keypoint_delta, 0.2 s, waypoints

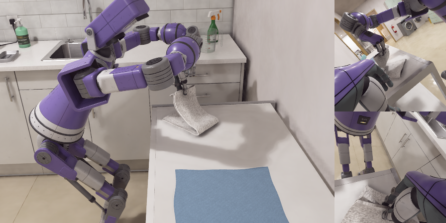R 47 580 1344, 18 96 -23, -61 29 74, 2, tips 16 33 125, 25 50 126, 4 50 125, -13 47 122. L 89 599 1621, -3 97 -25, 12 26 96, 45, tips 15 -17 124, 21 -77 125, 4 -77 125, -12 -77 122. Camera 712, -1 45 89, 100 3 0

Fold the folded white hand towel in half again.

R522452478483507512491502508t501525491i495487495m501493497r500499500 L500500500499499496501501504t500500500i500499499m500500500r500501500
